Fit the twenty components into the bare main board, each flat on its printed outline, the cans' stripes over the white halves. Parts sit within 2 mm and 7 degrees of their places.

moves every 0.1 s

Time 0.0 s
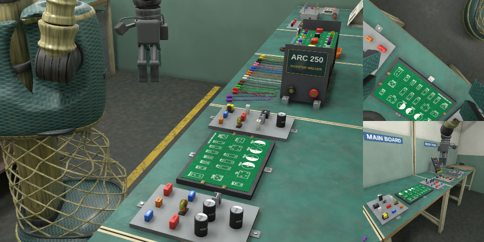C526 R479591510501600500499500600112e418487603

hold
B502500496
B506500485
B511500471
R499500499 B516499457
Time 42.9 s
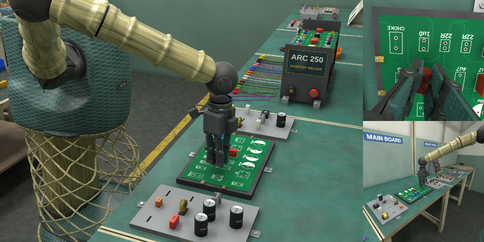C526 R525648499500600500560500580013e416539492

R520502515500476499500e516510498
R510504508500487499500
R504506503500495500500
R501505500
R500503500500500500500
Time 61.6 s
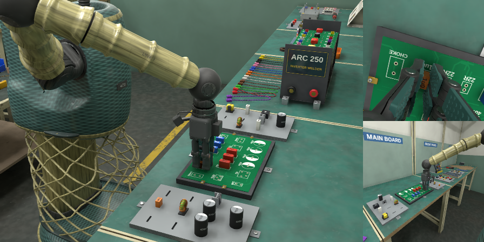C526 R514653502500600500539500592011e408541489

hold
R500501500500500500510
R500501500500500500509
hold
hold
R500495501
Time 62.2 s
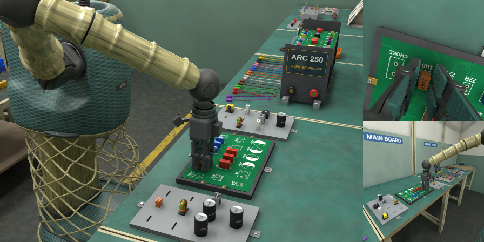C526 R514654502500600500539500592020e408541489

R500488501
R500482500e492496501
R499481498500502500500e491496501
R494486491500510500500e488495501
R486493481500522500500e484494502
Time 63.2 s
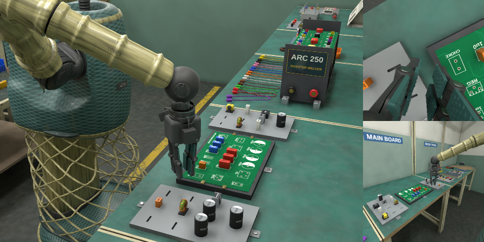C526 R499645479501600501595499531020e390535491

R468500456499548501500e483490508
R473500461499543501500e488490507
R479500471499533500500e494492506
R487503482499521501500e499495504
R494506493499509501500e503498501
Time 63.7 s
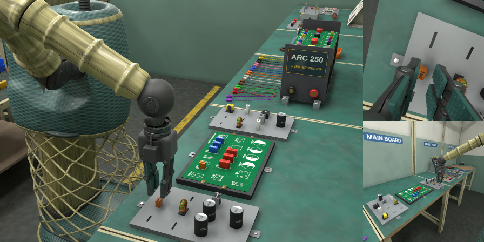C526 R485646461501600500593499463020e384532494

R499506499e504500500
R501503500500500500500e503500500
Re501500500
R500499501
hold
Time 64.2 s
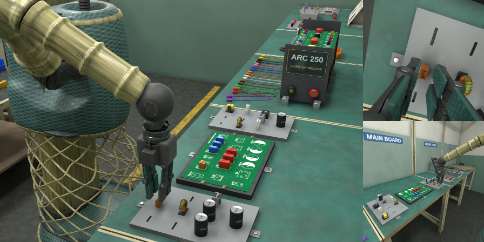C526 R485648461501600500592499461020e385532493

hold
R500505501
R500510501
R500513500
R500512500
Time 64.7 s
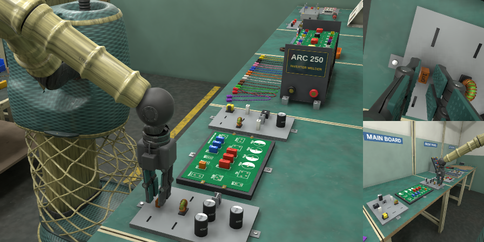C526 R485652461501600500592500462020e387532493

R501509501
R501506501e501504497
hold
hold
hold
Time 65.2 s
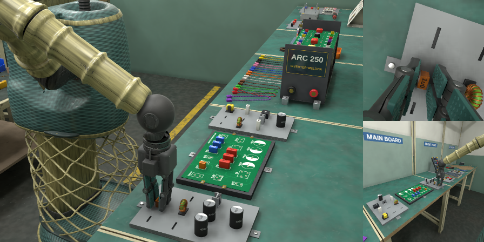C526 R485655461501600500592499461020e387534492

hold
R500499501500500500480
hold
hold
R500500500
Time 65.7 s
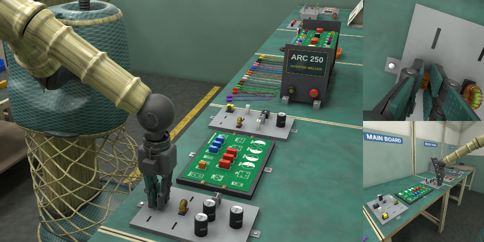C526 R485655461501600500592499461011e387534492

R500496500
R500489500
R504481502500497500500
R512473506500490500500e498496503
R525475511500479500500e507501499
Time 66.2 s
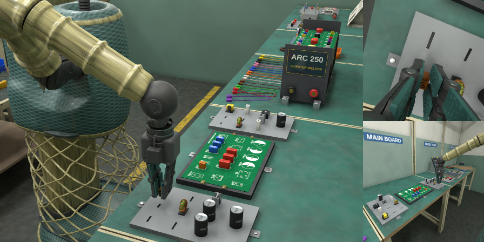C526 R487647462501600500595499468011e386532493

R539485515500467500500e521508494
R549494519500459500500e532514491
R554499521500455500500e538517491
R555500522500453500500e541517492
R556500522500453499500e542518494
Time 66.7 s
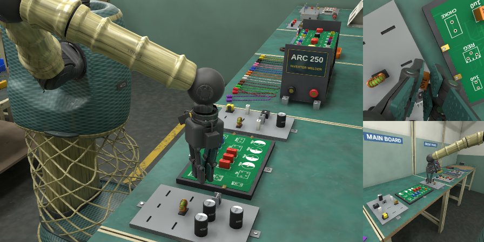C526 R516643473499600500587500549011e404538490

R554501522500454499500e541518496
R550504521500456499500e540518498
R541508516500465499500e534517499
R528515511500476499500
R514516506500487499500
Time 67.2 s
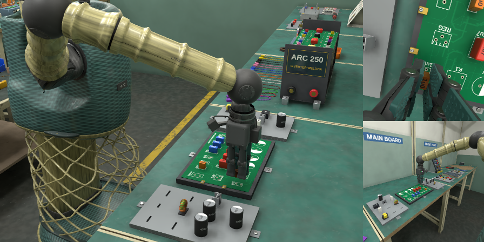C526 R537648481500600500541500591011e424548489

R505512502500495499500
R501507501
hold
hold
hold
R500500500
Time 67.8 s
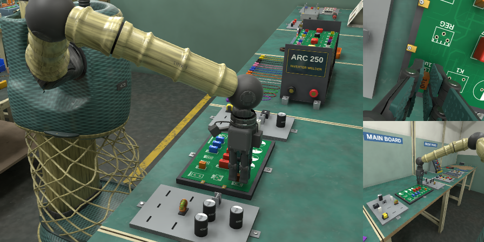C526 R538650482500600500539500592011e426549488

R500502500
R499503501
R499504501
R500505500
R500505500
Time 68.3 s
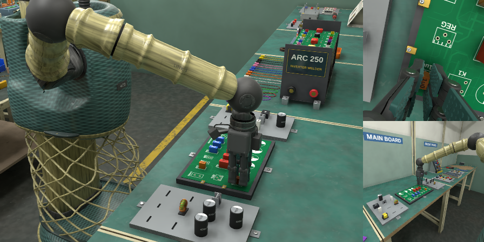C526 R538653482500600500539500592011e426550488

R500504501
R500501501
hold
hold
hold
R500501500500500500526
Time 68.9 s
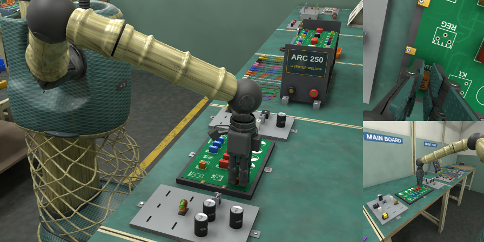C526 R537653482500600500539500592012e426550488

hold
hold
hold
R500498501
R500492501
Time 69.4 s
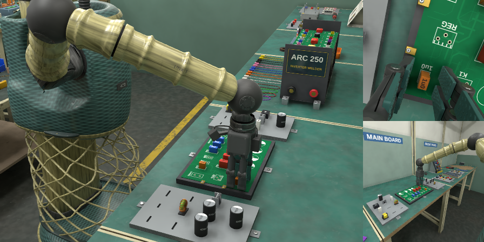C526 R537653482500600500539500592037e426550488

R501484501e496497500
R501478503
R502477507500498500500
R507485520500494500500
R513494535500490500500
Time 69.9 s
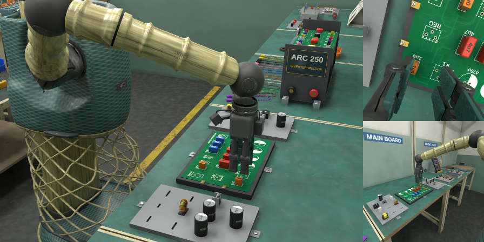C526 R539644486501600500535499594037e425546490

R518499549500485500500e519496510
R520499558500480500500e523498511
R521500562500475500500e526499513
R522500562500472500500e528500514
R522500561500471500500e529501514
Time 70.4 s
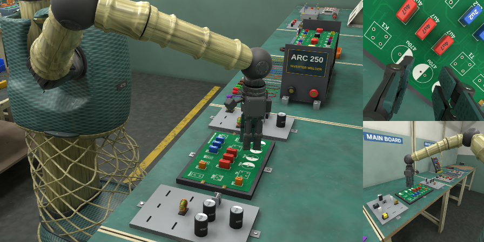C526 R551644519500600500490500600037e438545497

R521500561501471500500e530502515
R521500562501471500500e531504517
R521500562501471500500e532505518
R521500561501471500500e533506520
R522500561500471500500e534506522
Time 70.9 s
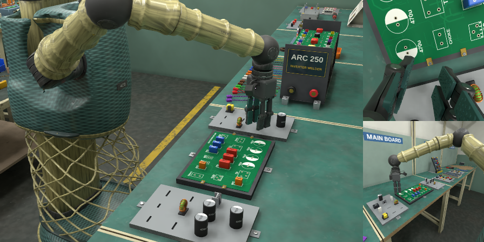C526 R562644553500600500440500580037e456546507

R522501561500471499500e535508524
R522500561501472499500e534508525
R521500561501476500500e534509528
R520500558500480500500e533508530
R517504548500485500500e527509525
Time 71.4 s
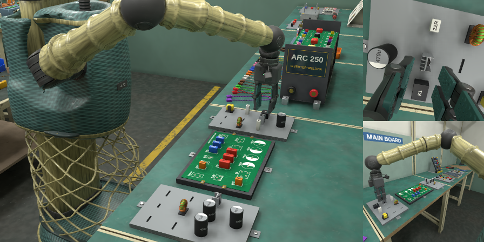C526 R573644585499600500411500545037e475550522

R512506534501490499500
R506509517501495499500
R502508506
R500504501
hold
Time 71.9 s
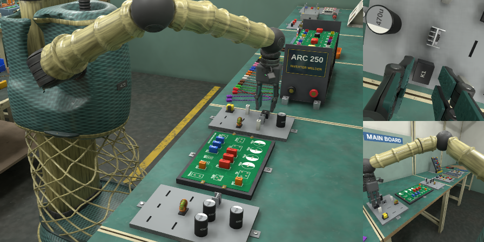C526 R576648592500600500408500539037e480553528

hold
hold
R500500500
R500500499
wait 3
R500506500
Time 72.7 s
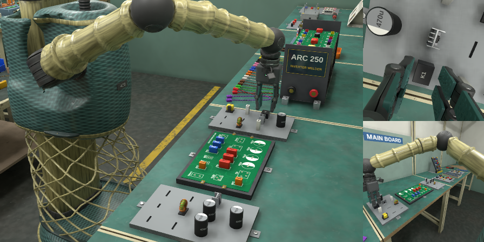C526 R576648591500600501408500539037e480553527

R500511500
R500514500
R500513500
R500510501
R500506501
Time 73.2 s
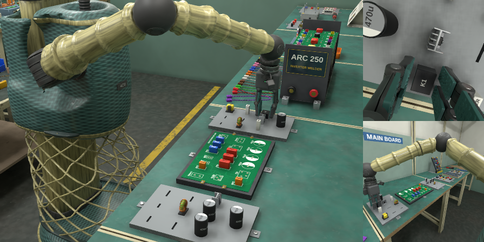C526 R576654591500600500408500539037e482555528

hold
hold
hold
R500500500500500500463
hold
hold
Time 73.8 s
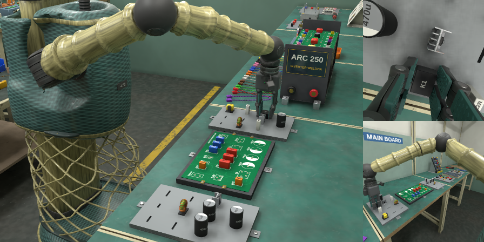C526 R576655591500600500408500539026e482556528

hold
R500496500e499501498
R500488500e497498498
R498477497e494492498
R497466492e488486495
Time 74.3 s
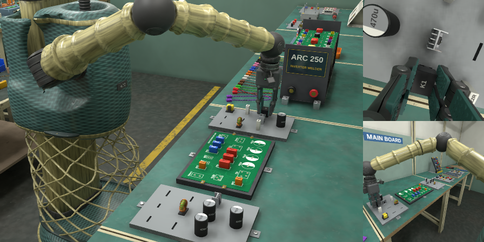C526 R576651591500600500408500539026e480554527

R493465480e481485488
R487474463e474489477
R482486449e469496468
R480494441e466500464
R479499439e465502465
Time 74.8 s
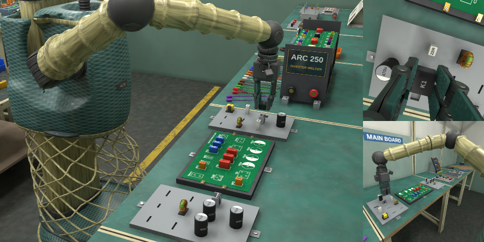C526 R568638570501600501408500539026e466550513

R479500439e465504467
R479500439e465506468
R479500439e465507470
R479500438e465507473
R479499439e466508475
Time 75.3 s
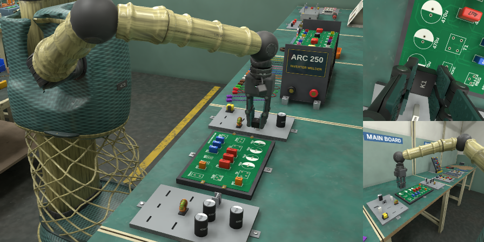C526 R557638536501600501408500539026e446553496

R479499439e467509476
R479501439e468510478
R480506440e470512480
R480512442e473514482
R483519452e480515485
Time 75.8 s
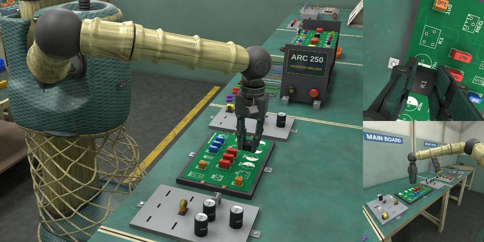C526 R546641503501600501408500539026e429559484

R489524467e488514489
R494523483e496510494
R498516495e500507497
R500507500
hold
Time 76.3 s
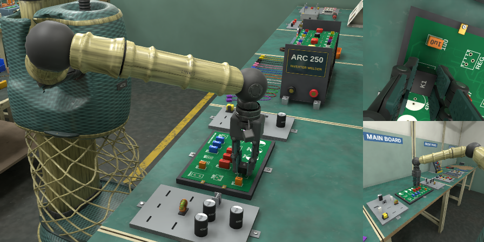C526 R542650493500600500408500539026e426565480

hold
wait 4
R500499502
hold
hold
hold
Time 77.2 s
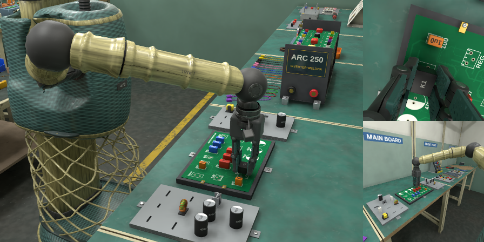C526 R542650494500600500408500539026e426565481

R500501500
R500502500
R500503500
R500504500
R500504500
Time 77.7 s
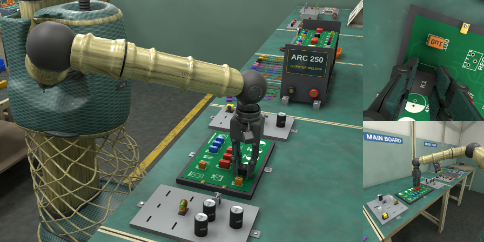C526 R543652493501600500408500539026e426565480

R500505501
R500504501
hold
hold
R500500500500500500511
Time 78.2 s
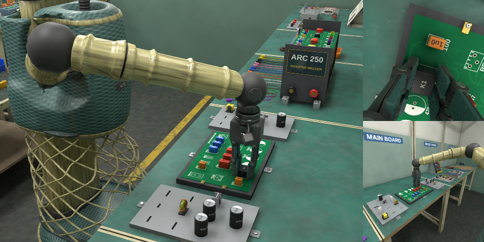C526 R542653494501600500408500539026e426565480

hold
hold
hold
R500496501
R500490501
R500482503
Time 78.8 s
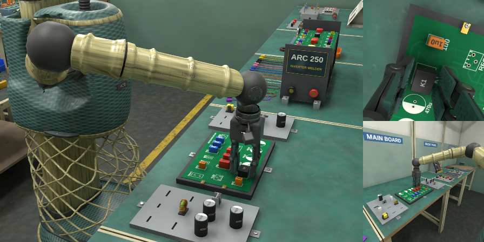C526 R542652494500600500408500539037e426565481

R501476507e497493502
R501479518
R501488533
R502496547
R502499557e514489511
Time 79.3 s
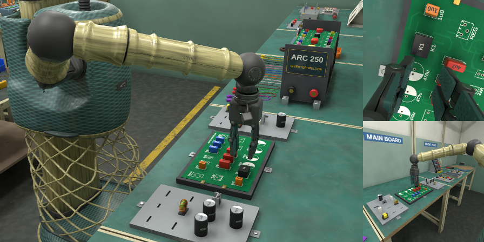C526 R543644507501600500408501539037e428559484

R502499561e516490512
R502500562e519488514
R502500562e521487516
R501499562e523488518
R502500562e524488519
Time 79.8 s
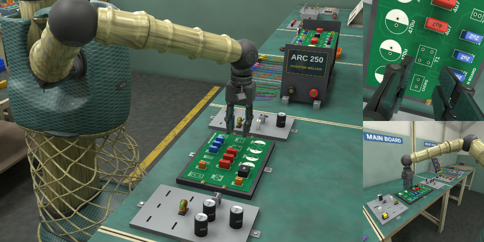C526 R544644540500600500408500539037e438552492

R502500562e526488521
R502499562e527488524
R502499561e527489526
R502499561e528490527
R502500561e529490529
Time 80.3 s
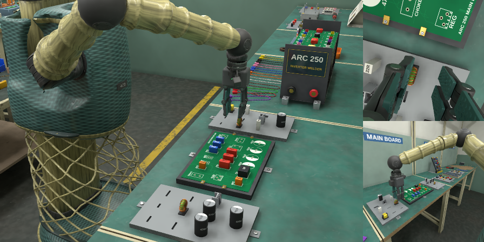C526 R545643573500600500408500539037e453545506

R502501561e529491531
R502500560e528492533
R501501551e524494529
R501502538e518497522
R501504523e512500513
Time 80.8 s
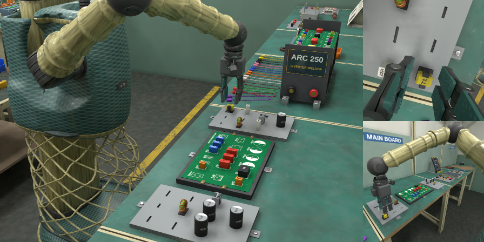C526 R545644602500600500408500539037e467541522

R501506509
R500505502
R499503500
hold
hold
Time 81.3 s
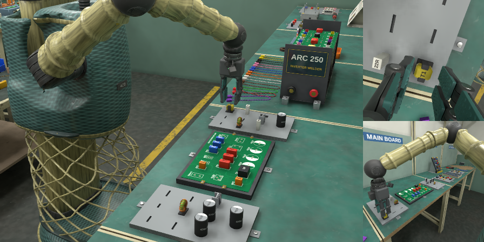C526 R545646605500600500408500539037e469542524

hold
hold
hold
R500500499
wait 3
R500506501
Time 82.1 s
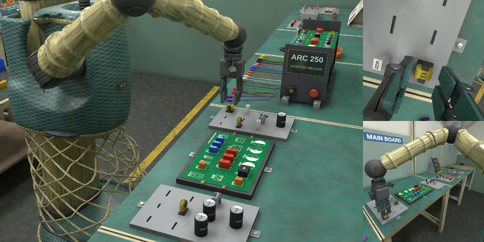C526 R545646604500600500408500539037e469542524

R500512501
R500516500
R500515500
R500511500e504507498
R500506500
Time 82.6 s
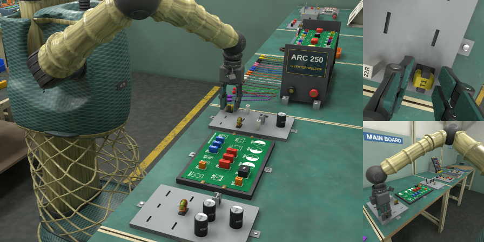C526 R545653604500600500408500539037e471545524

R500503500
hold
hold
hold
R500500500500500500463
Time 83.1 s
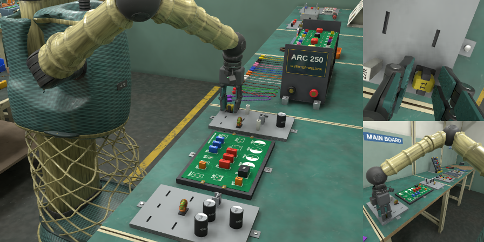C526 R545654604500600500408500539037e472545524

hold
hold
hold
R500498500
R500492500
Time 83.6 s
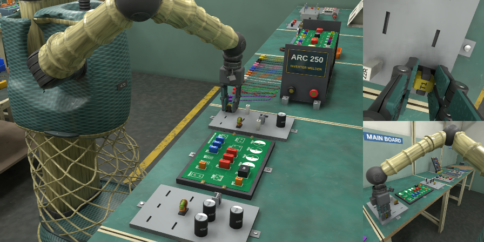C526 R545654604500600500408500539025e472545524

R500484500
R500475498
R500470493e486490494
R499477477e482496484
R497489461e478503475
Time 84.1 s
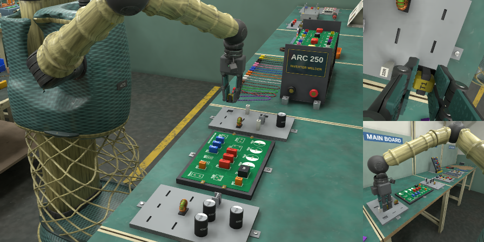C526 R545642600500600500408500539025e465541521

R497497446e473507468
R497499438e470510465
R497500435e469511465
R497500434e468511468
R497500433e469512471
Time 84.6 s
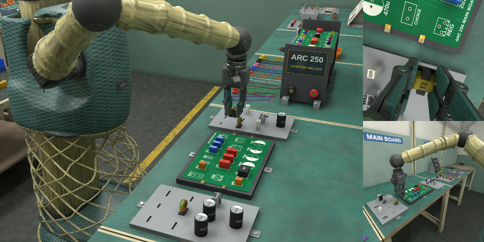C526 R544641563500600501408500539025e449546502

R497500435e470512474
R497503437e473513477
R498507441e477514480
R498514455e485514484
R499518472
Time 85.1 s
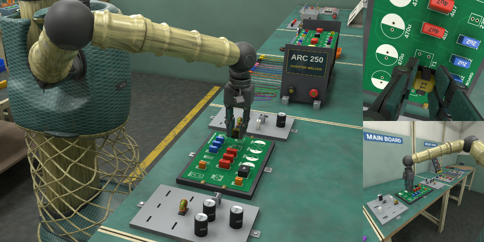C526 R542645535500600501408500539025e435554489

R500517487
R500511497
R500505501
hold
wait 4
R501499501
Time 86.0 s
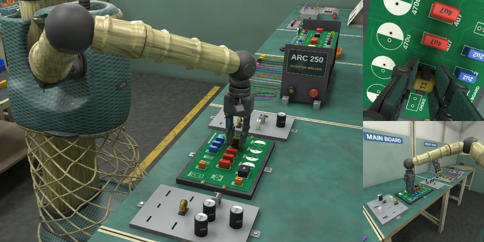C526 R542650531500600500408500539025e435556488

hold
R500499501
hold
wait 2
R500501500
R500503500
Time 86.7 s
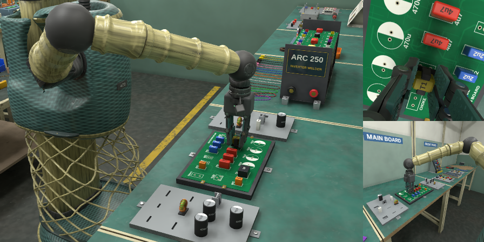C526 R542650532500600500408500539025e436556488

R500505500
R500505500
R500504501
R500504501
hold
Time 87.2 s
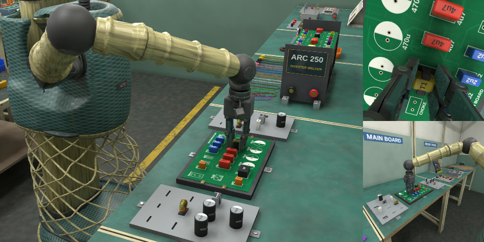C526 R542653532500600500408500539025e436557488

hold
R500501500500500500510
R500501500500500500508
hold
hold
R500499501
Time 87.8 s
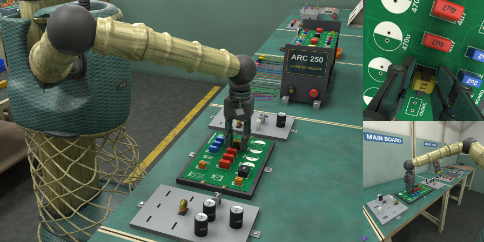C526 R542653531500600500408500539033e436557488

R500494501
R500487501e496497500
R502478503e497494502
R505475508e501491506
R512481521e513490512
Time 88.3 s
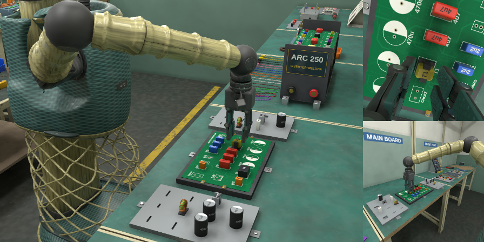C526 R543645533501600500408501539033e436554490

R519491533e526493517
R527498543e536494523
R530500549e541495528
R531500552e542496530
R531499552e541498531
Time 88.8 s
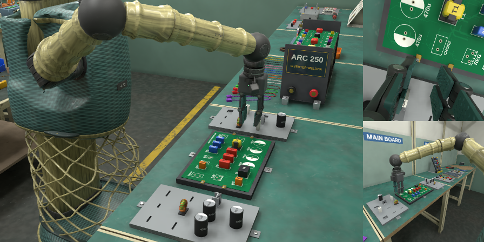C526 R557643556500600500408500539033e454551503

R529500550e538500532
R527501546e535501531
R522501536e527502525
R515503525e519503517
R507506512
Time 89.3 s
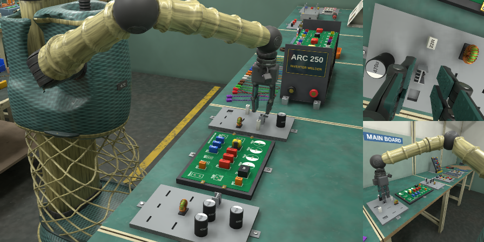C526 R570643578500600500408500539033e471552517

R503506504
R500504500
hold
hold
hold
